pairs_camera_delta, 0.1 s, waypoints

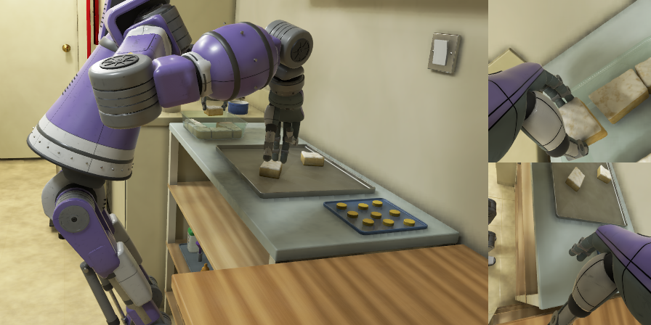R 58 -13 970, -14 99 4, 25 0 97, 96, tips 15 -12 123, 23 106 124, 6 106 125, -10 40 66. L -115 -213 1907, -7 95 29, -93 4 -38, 57, tips 15 -11 125, 24 -83 125, 6 -83 125, -10 -43 56. Base. Camera 441, 7 -95 -29

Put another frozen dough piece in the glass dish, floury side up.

R: position x=+0 y=+0 z=+0 rotation rx=+0.0 ry=+0.2 rz=+0.0 thumb thumb_x=+0 thumb_y=+0 thumb_z=+0 index index_x=-1 index_y=+0 index_z=+0 middle middle_x=+0 middle_y=+0 middle_z=+0 ring ring_x=+0 ring_y=+0 ring_z=+0 | L: position x=+0 y=+32 z=+10 rotation rx=-0.3 ry=+0.6 rz=+0.0 grip=-14 thumb thumb_x=+1 thumb_y=-16 thumb_z=-1 index index_x=+0 index_y=+9 index_z=+0 middle middle_x=+0 middle_y=+7 middle_z=-1 ring ring_x=+0 ring_y=+0 ring_z=+0 | base forward=+0 left=+0 turn_left=+0.0
